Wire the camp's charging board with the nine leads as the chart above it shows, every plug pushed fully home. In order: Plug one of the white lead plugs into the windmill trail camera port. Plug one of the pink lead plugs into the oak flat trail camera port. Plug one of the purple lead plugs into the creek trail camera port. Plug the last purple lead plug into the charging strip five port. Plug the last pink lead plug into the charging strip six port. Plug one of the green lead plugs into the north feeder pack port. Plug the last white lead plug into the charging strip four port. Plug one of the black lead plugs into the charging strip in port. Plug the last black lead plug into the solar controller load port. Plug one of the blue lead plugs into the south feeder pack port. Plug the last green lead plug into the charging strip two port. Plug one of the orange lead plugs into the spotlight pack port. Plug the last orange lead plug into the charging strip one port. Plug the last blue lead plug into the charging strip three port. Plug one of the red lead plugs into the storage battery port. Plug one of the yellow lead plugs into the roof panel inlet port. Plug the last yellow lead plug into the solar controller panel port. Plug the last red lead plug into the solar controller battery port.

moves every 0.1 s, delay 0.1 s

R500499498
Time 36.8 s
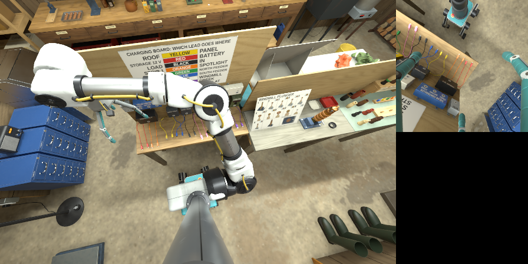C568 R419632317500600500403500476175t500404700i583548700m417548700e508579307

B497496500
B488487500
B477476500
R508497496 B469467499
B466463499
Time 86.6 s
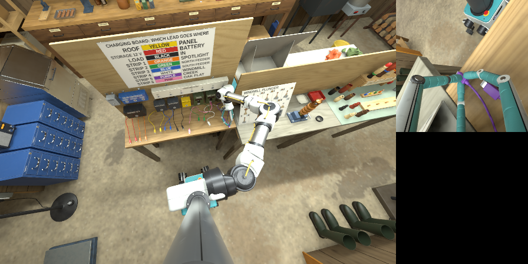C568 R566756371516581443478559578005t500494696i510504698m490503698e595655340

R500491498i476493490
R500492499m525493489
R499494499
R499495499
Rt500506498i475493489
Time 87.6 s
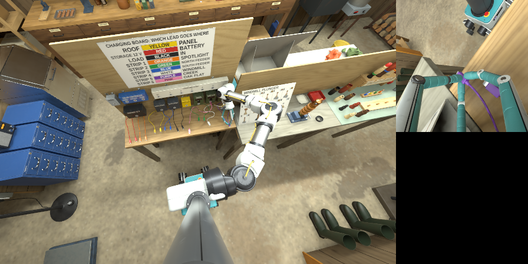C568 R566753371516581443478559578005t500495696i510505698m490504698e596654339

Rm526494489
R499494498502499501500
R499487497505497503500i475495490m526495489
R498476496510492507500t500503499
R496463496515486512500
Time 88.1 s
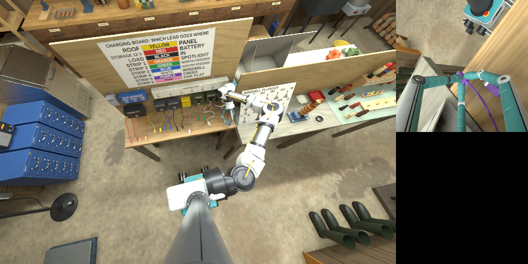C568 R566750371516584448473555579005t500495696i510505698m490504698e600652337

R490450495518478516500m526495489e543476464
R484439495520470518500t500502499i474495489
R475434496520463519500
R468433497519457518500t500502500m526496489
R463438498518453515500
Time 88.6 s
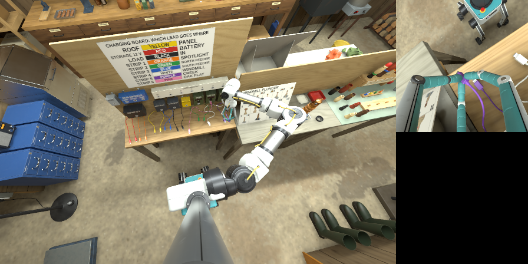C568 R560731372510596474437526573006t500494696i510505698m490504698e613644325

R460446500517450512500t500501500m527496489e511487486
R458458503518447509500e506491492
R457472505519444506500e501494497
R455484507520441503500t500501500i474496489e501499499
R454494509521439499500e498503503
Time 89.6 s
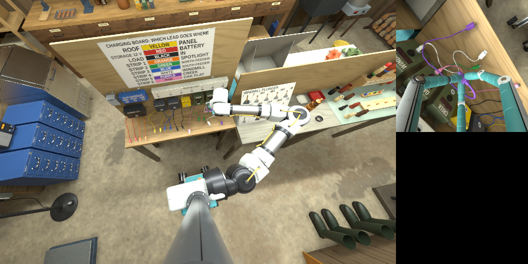C568 R526714383496594534423519439006t500494696i510506698m490504698e614641324

R460525520524452482500e484516517
R464536524523457481500
R468547527523462481500
R472551528522466482500
R477551526521471483500
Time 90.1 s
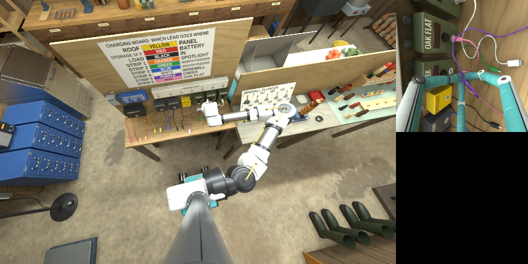C568 R510728396490580560485558420006t500494697i510506698m490504698e604649334

R482543521518477485500
R487533515514484489500
R491521509510490493500
hold
hold
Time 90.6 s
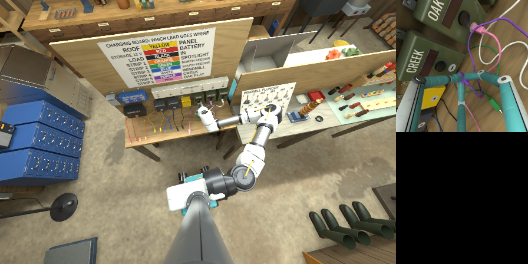C568 R505740403487570570512571431006t500494697i510506698m490504698e598657338

hold
hold
hold
R499497505500497498500m527497489
R498496510500494496500
R498496513500495496500
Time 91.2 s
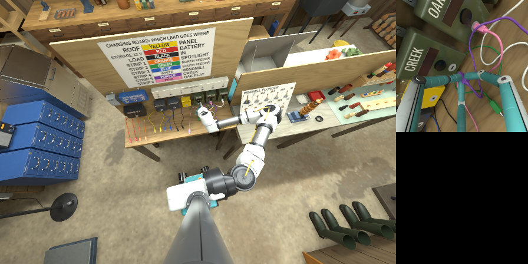C568 R504740404486569571514572432006t500494697i510506698m490504698e598657338

R497497511500496497500
R497499508
R497500506
R496502504
R497502503
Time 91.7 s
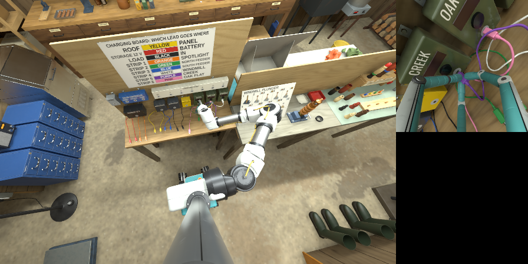C568 R503740408485570570520572433006t500494697i510506698m490504698e597656339

R498501503
R499500504i474494489e498498501
R499499505
R499498505
hold
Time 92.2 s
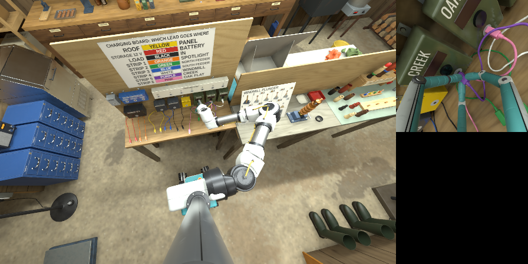C568 R503741409485570570520571433007t500494697i510508698m490506698e596656340

R500498504
hold
Ri475491489
R499499503501501500500
hold
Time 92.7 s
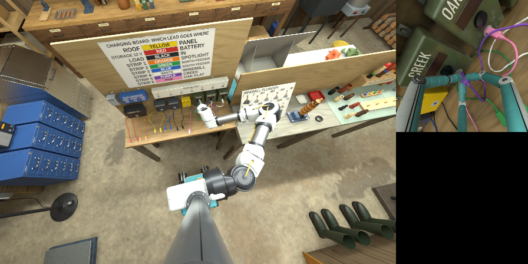C568 R503741410485570570520571433008t500494697i510509698m490507698e596656341

hold
hold
R500498503t500503498i468487484m535490483
R500497504t500506497i465485482m538488481
Ri464484482
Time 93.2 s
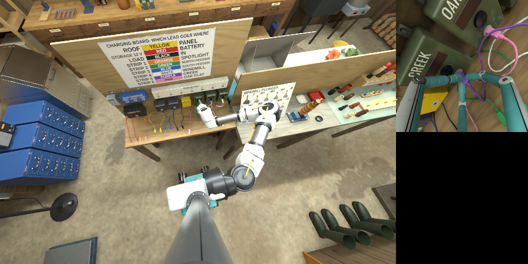C568 R503741410485570570520571433007t500495696i510509698m490506698e596656341

R500497504i467487484m535491483
R500497505t500504499
R500497507t500503499
Rm536491483
R499498508
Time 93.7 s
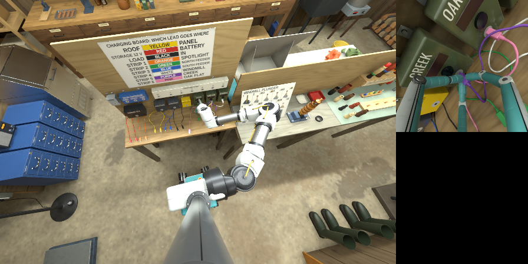C568 R503740410485570570520571433006t500496696i510508697m491506697e596655341

R499498509t500502500m536492483
R499497510
R499497509
Rt500501500
Ri466487484
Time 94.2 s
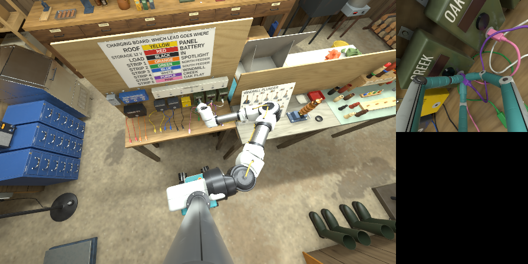C568 R503740412485570570520571432006t500497696i511509698m491508697e595655341

Ri465488484
hold
hold
R500498503t499500500i482494493m519495493
R500498501i500499500m501500500
R500498499t500499500i501500500m499500500
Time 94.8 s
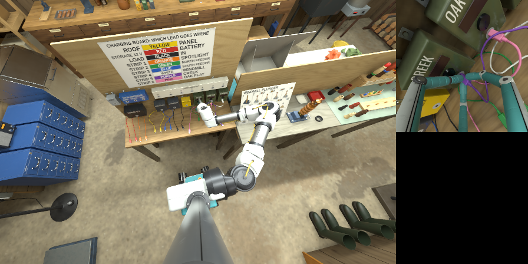C568 R503740412485570570520571433008t500497696i511510698m490509698e595655341

R500498498t500498500i501500500m499500500
Rt500497500i501501500m499500500
R500498496t500497500i502501500m499501500
R501495493t500497500i502502500
R502491490i501501500m499501499
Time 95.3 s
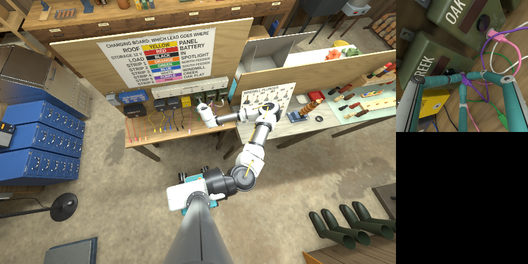C568 R503740411485570570519572433014t500494696i514510698m487510698e596655340

R505485486497504502500i499499500
R509481482494509505500t500497501m499500500
R515480479488518510500t500493502i500499500m499499501
R521482478483527514500t500492503i502499501m498499502
R527487480478537517500t500493502e512484492
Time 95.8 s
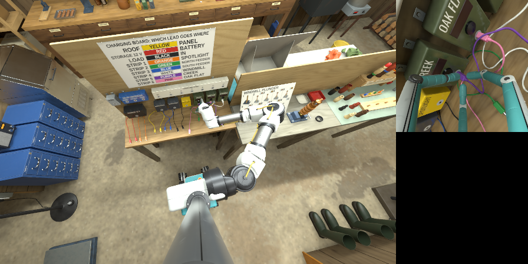C568 R507735405488574566506567426018t500487697i514510698m486510698e599653338

R530492481475545518500t500496501i502500501m498499501
R532497483474551517500
R532500484474555514500t500499500
R531503485476557511500
R530504485478559507500e491494506
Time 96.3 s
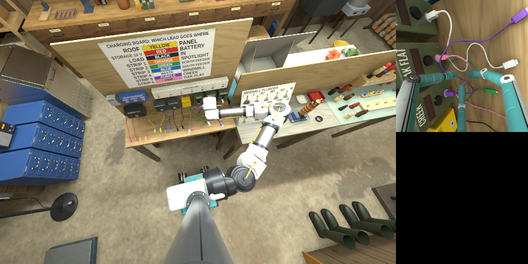C568 R521734397503591541442535426024t500482699i516509699m484509699e602649336

R529506485480560503500e488494508
R530507485482561499500
R529510485484561495500
R529513486486562491500
R529518486488561487500e478507514
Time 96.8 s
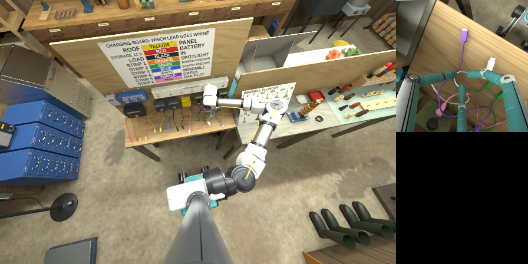C568 R535738389520598505403521488024t500482699i516509699m484509699e597647339

R529522486490559484500e478510513
R526524487492554482500e477513513
R523523489494547482500e478514512
R517519491496535485500
R512514493497524488500
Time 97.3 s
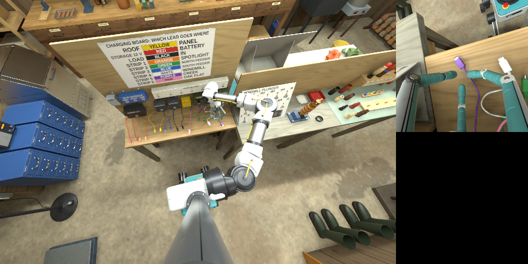C568 R547747381532590469430544556024t500482699i516509699m484509699e587651344

R507507495499514493500
hold
hold
hold
hold
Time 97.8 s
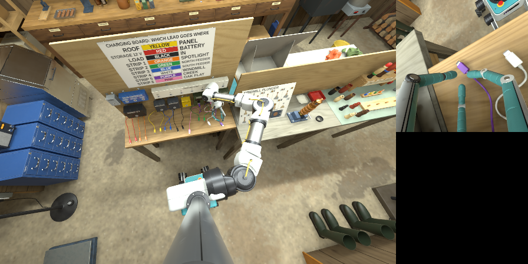C568 R549749380534587464440549563024t500482699i516509699m484509699e586652345

R500504494498503498500
R502508490496506497500e493506503
R503512486495508495500e493507502
R503513486495508495500e493509502
R502516488e495510501
R501516493498503498500
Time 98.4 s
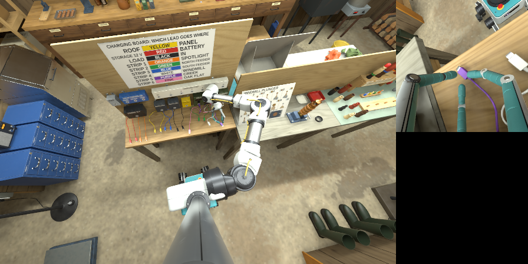C568 R550754377534584458447554565024t500482699i516509699m484509699e584656346

R500512496
R499507498
hold
hold
Ri501501501
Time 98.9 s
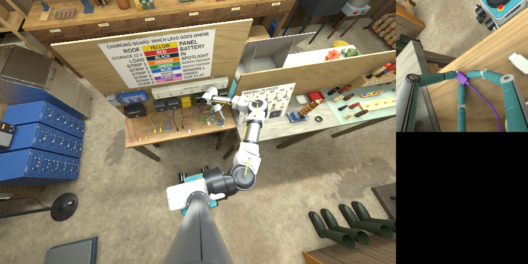C568 R550759375535583455449556565023t500482699i516508699m484508699e582658347

R500500498
Rt500504499i494497498m507498498
Rt500511497i486493495m515493495
Rt500517494i478488491m523488491
Rt500515495i478489491m522489491
Rt500511496
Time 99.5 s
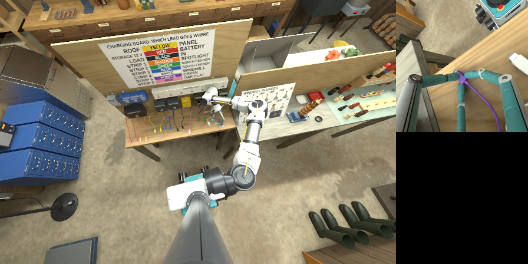C568 R550759375535583455449556565012t500489697i513504698m488505698e582659346

Rt500509497i478492491m522491491
Rt500508497m522492491
R500500497i478493491
R500500493498500498500
R501500489497500497500
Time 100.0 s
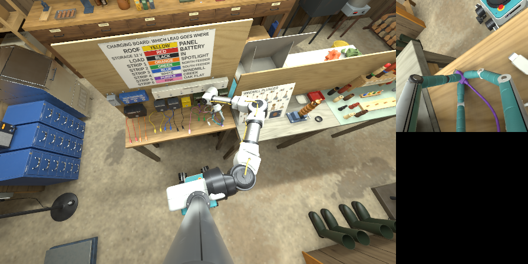C568 R550759375535582455449557565010t500492696i512504698m488504698e582659347

R501501487495500496500t500507498i477493491m523492490
R501500488
R500500492
R500498495499500499500t500506498i476494490m524493490
R500497497
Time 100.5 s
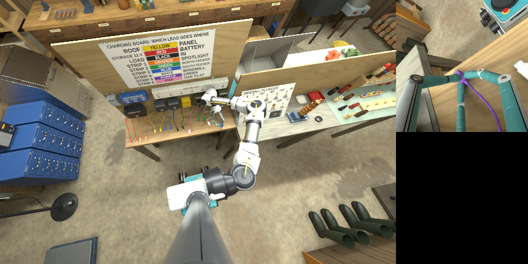C568 R551759371538579452452561562009t500493695i512504698m488504698e581659347

R499494498
R499491499t500505499i475495490m525494490
R499489499
R499489499
R499490499t500504499i474495490
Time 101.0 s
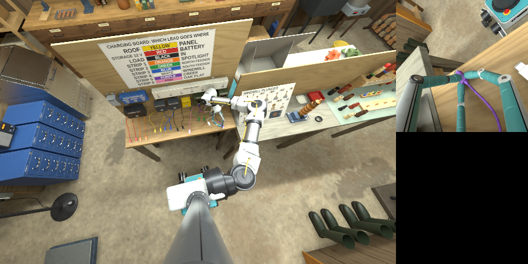C568 R551757371538579451452562562009t500493695i512504698m488505698e582659347

R499492499m526494490
R499493498t500503499
Ri474496490
hold
R500497499m526494489
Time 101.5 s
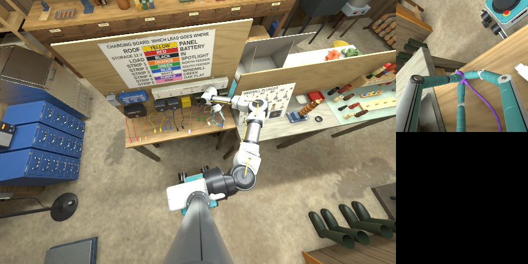C568 R551754371538579451452562562009t500493696i512504698m488505698e582657347

R500498499m526495489
Rt500502500
hold
Rt500501500i475496490
Ri474496490
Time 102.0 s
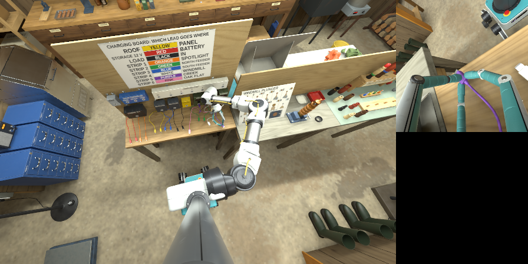C568 R551754371538579451452562562009t500493696i512505698m488505698e582657347

R499496500500498502500
R497492502501494505500m527495489
R495485506502485511500t500501500i474497490e512488495
R493477509504475517500
R491469514506464522500m526496489
R490462518508454525500
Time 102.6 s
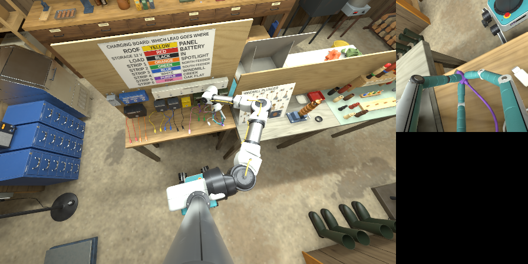C568 R550751373536583458438555556009t500493696i512505698m488505698e586654345

R488458520509447525500t500500501
R487457522511442523500i474497490m527496489e539482475
R486458523513439518500e536484475
R486459523516438514500e536488473
R486460522518438509500e534494473
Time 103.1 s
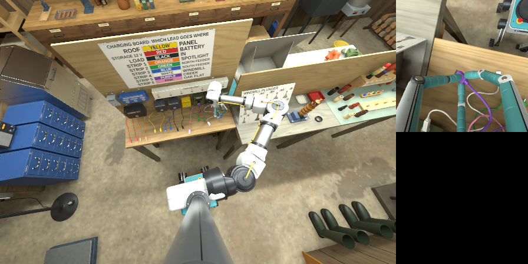C568 R545737384524597492403524501009t500493697i512505698m488506698e600647337

R486460523520438505500e533495472
R485459523522438500500t500499500
R485459522524439495500
R485459522526440490500
R485458521529442486500
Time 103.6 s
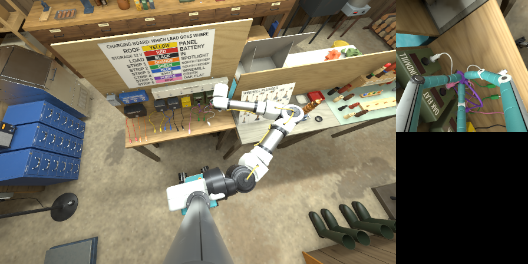C568 R538719398505593537439532428010t500492697i512505698m488506698e614644325

R486459520529447483500
R487463517528454482500
R489469514524464484500
R492477510519474487500
R494485506513483491500
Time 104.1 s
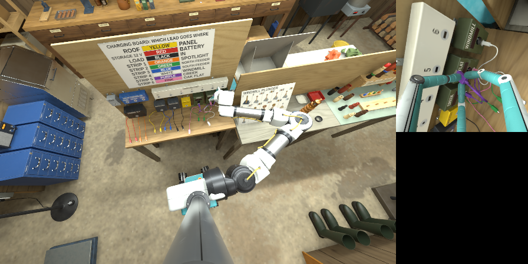C568 R532705407490576564497564424010t500492697i512505698m488506698e620647319

R497491503e507500492
hold
hold
hold
hold
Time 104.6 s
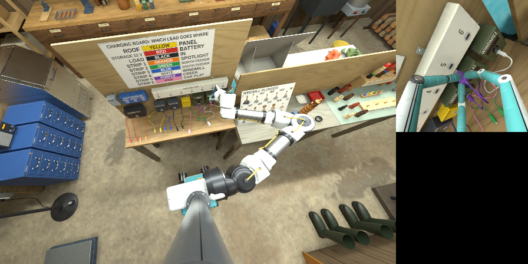C568 R531700410486569571513572432010t500492697i512505698m488506698e621647317

R498498504
R497497510499501500500
R497497513
R497498512
R497500508
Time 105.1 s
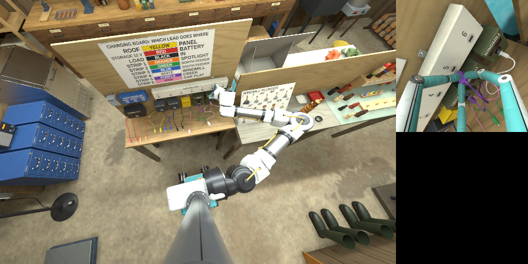C568 R530700413486570570513572431010t500492697i512505698m488506698e620646319

R497501505
R496502503
R497502503
R498500503
R499499503
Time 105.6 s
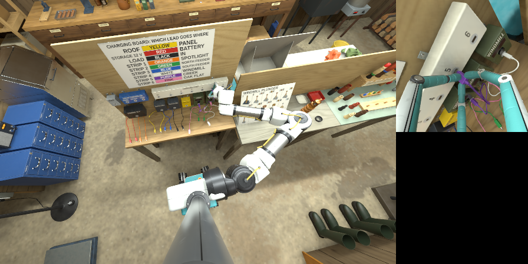C568 R529701416486570570513571431010t500492697i512505698m488507698e618646320

R499498504
R499498505
R499497505
R499497505
Rm526492489
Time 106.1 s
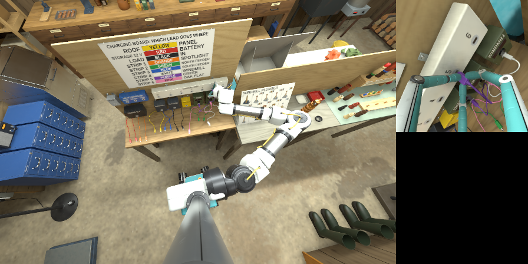C568 R529701417486570570513571431012t500492697i512507698m488509698e618646321

R498497504
Rt500509496i479487491m520485491
hold
hold
Rt500502499i477493491m523492491
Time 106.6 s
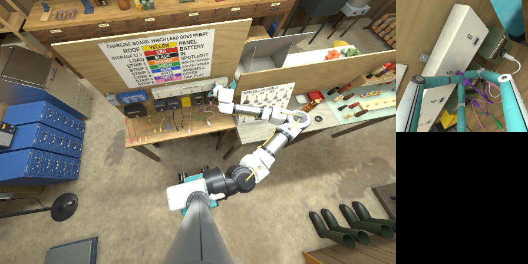C568 R529701418486570570513571431006t500498694i512503697m488505697e617646322

Ri476494491m524492491
Rt500505498i471491488m529490488
Rt500506498i470491487m530490487
R498499502i469492487m531490487
R497498502
R497498503t500504498i468492486m531490486
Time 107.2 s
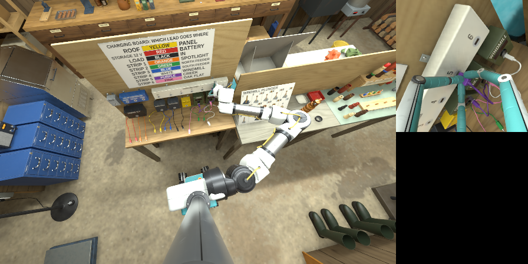C568 R529701418486570570513571431005t500498694i512504697m488506697e617646322

R497498504t500503499m532490486
R497498505
R497498506t500501500i469493487m531491487
R497499506m531492487
R497499507
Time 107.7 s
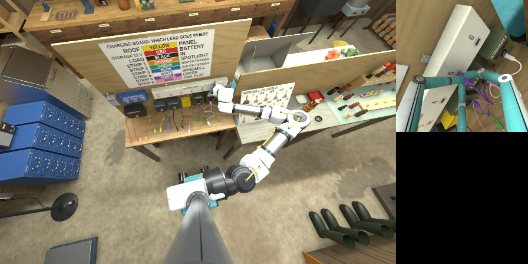C568 R529700419486570570513571431005t500499693i512505697m489507697e617645323

R497499507t500500501i468493487
Rt500499501
Ri467493486
Rt500499501
Rt500498501i466493486m531490487
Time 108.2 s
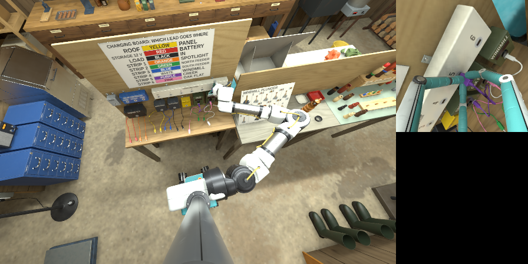C568 R529700420486570570513571431006t500499694i513506697m490509697e616645323

Rt500506496i472485488m525483488
Rt500508495i471484487m526482487
R497499505t500508496i469484486m528481486
R496499505i468487486m529484486
R496499505t500505498
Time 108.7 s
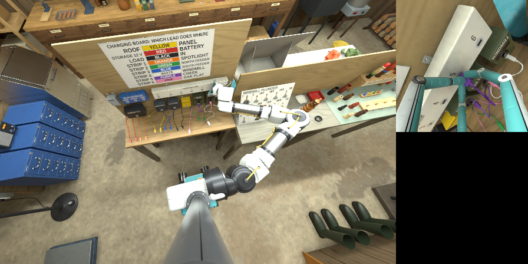C568 R529700420486570570513571431005t500501692i513503697m489506697e616645323

R495499506m530485486
R496500507
R496500508t500504499i467488485
R496500508m530485486
Rt500505498i469486485m528483486
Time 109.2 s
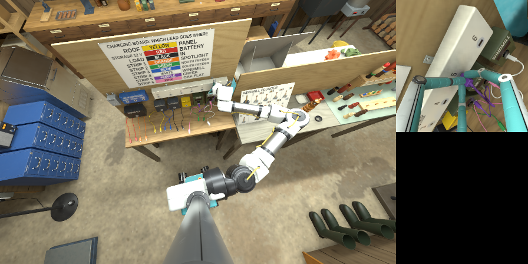C568 R528700421487570570513571431006t500502692i513504697m489506697e615645324

Ri469486486
hold
Rm529485486
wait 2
R498500502
R498500498i472487488m526486488
Rt500502499i487494495m512494495
